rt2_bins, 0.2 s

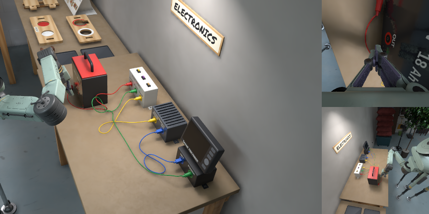R 576 87 75, 34 0 -94, 94 2 34, 0. Base. Camera 333 -1230 1146, 39 65 -66, 89 -44 10

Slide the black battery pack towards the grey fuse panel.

0 132 145 122 128 125 125 254 128 128 128
